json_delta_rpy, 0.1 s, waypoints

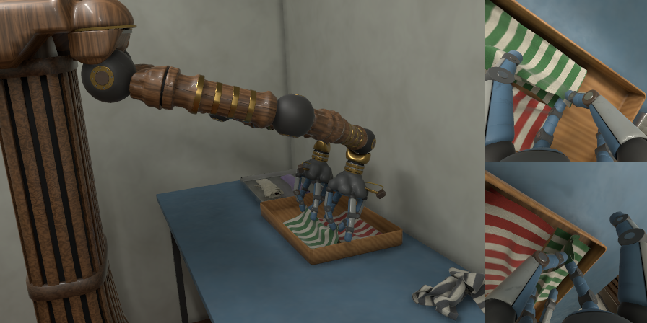R 716 -80 87, -35 -4 -94, -93 15 34, 0, tips 0 -10 179, 116 0 177, -1 9 179, -116 0 177. L 692 140 76, -34 -5 -94, -93 16 33, 0, tips 0 10 179, 115 0 177, 0 -10 179, -123 0 175. Base. Camera 128 -1463 725, 20 94 -26, 97 -23 -8

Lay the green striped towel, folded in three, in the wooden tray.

{"right": {"position": {"x": 9.6, "y": 0.4, "z": -9.2}, "rotation": {"roll": -0.1, "pitch": -0.1, "yaw": -0.5}, "thumb": {"thumb_x": 0.0, "thumb_y": 20.4, "thumb_z": -13.6}, "index": {"index_x": -0.3, "index_y": 0.0, "index_z": 0.1}, "middle": {"middle_x": 0.4, "middle_y": -30.5, "middle_z": -22.0}, "ring": {"ring_x": 0.1, "ring_y": 0.0, "ring_z": 0.1}}, "left": {"position": {"x": 8.4, "y": 0.3, "z": -7.1}, "rotation": {"roll": 0.1, "pitch": 0.0, "yaw": -0.5}, "thumb": {"thumb_x": 0.0, "thumb_y": -21.4, "thumb_z": -13.8}, "index": {"index_x": -0.3, "index_y": 0.0, "index_z": 0.5}, "middle": {"middle_x": 0.3, "middle_y": 30.8, "middle_z": -21.8}, "ring": {"ring_x": -6.5, "ring_y": 0.0, "ring_z": -4.1}}, "base": {"forward": 0.0, "left": 0.3, "turn_left": 0.0}}
